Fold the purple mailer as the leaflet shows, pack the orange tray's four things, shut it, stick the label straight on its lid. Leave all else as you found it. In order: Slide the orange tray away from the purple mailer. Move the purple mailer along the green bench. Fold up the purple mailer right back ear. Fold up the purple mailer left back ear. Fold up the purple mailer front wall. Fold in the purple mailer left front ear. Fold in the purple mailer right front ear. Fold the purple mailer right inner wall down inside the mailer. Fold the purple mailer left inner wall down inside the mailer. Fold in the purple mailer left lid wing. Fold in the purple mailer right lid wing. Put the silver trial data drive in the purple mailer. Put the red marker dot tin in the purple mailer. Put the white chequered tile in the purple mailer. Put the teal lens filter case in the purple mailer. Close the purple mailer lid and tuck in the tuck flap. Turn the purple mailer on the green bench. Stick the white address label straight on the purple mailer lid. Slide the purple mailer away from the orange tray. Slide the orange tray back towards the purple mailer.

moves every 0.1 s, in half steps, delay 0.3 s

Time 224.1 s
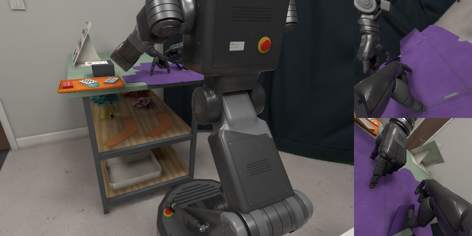C526 R494568597476595521405473514029t516516607i516577607m506544574r490540566l479539559e590532539 L478577562501600501412501452070t515512622i515398625m506457574r490460566l479461560e448539478

R491528494493496504500
hold
R508480504
R524448511t500499500 Lt497495500i500511502
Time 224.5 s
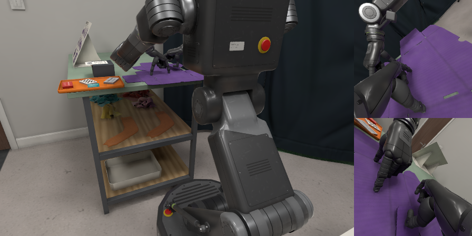C526 R489575594471595514405470512029t516517607i516577607m506544574r490540566l479539559e585536537 L478577562501600501412501452070t515512623i515398625m506457574r490460566l479461560e448539478

R535432517
R542444520e537472516
R544458519 Lt498494501
R545462521 Lt498494502
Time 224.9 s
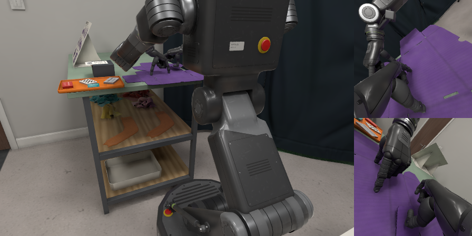C526 R491571595470595513406469512029t516517607i516577607m506544574r490540566l479539559e586535538 L478577562501600501412501452070t515512622i515398625m506457574r490460566l479461560e448539478

R533472514
hold
R501496502 Lt498494501
Lt498495501
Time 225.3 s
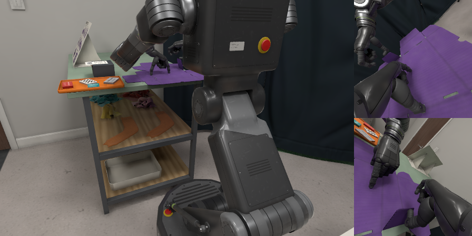C526 R500561599470595513406469512029t516516607i516577607m506544574r490540566l479539559e594530540 L478577562501600501412501452070t515513622i515398625m506457574r490460566l479461560e448539478

hold
hold
hold
R501500497
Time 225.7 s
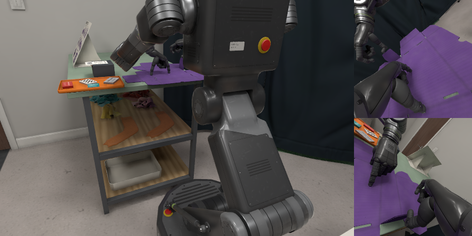C526 R502559600470595513406469512029t516516607i516577607m506544574r490540566l479539559e595529541 L479577562501600501412501452070t515512622i515398625m506457574r490460566l479461560e448539478

hold
hold
hold
hold
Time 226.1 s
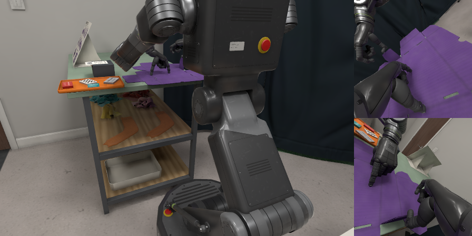C526 R503559600470595513406469512029t516516607i516577607m506544574r490540566l479539559e595529541 L479577563501600501412501452070t515512622i515398625m506457574r490460566l479461560e448539478

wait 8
R510498479498490494500t499497503i499504504 L494502494
R523498459498482487500t499492511i499509513 L488480496498498501500t499488503i500513503
R531496449497480485500t499489515i499514517 L454460499507486500500t500486502i500513501
R532496443497478485500t499484514i500513513 L420446502518472498500t502487498i500508493
R531502441497478485500t502478507i500515505 L400454504521466496500t501490494i500504492
